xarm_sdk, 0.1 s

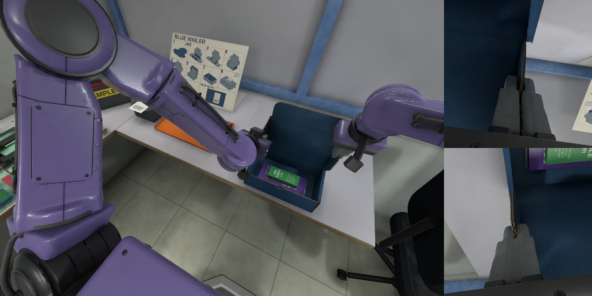R 565 -99 182, 34 3 -94, -10 99 0, 2. L 560 117 143, 87 -8 -49, 10 99 1, 7. Base. Camera 120 37 575, 59 31 -75, 46 -89 0
right.set_servo_cartesian([564.6, -98.9, 182.5, -179.8, 19.9, -173.9])
right.set_gripper_position(17)
left.set_servo_cartesian([560.1, 117.5, 143.0, 179.0, 60.5, 173.3])
left.set_gripper_position(60)
base.move(0.0, 0.0, 0.0)

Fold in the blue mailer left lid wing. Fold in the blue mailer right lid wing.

right.set_servo_cartesian([545.2, -95.3, 173.2, -181.0, 30.2, -182.4])
right.set_gripper_position(0)
left.set_servo_cartesian([548.9, 110.5, 133.9, 181.4, 70.0, 183.4])
left.set_gripper_position(1)
